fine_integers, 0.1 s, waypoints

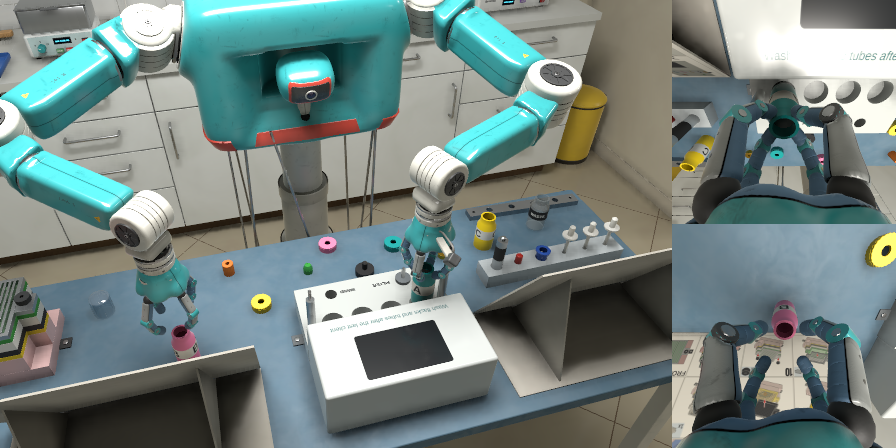R 424 -309 130, 0 0 -100, 71 71 0, 50, tips 0 -32 123, 31 0 123, 0 31 123, -31 0 123. L 449 140 144, 0 -1 -100, 71 -71 0, 25, tips 0 19 122, 19 0 122, 0 -19 122, -19 0 122. Base. Camera 1069 -171 838, -74 18 -65, 25 97 -2
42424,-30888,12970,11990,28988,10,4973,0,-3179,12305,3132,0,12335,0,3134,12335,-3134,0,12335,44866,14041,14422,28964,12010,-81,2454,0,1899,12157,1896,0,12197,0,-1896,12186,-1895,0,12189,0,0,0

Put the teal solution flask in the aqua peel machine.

42401,-30888,12978,11990,28986,10,4988,0,-3202,12310,3156,0,12268,0,3158,12268,-3157,0,12268,44743,14118,12640,29051,11807,68,1030,0,-357,10803,-1547,0,9749,0,1356,9934,1408,0,9935,58,-5,10
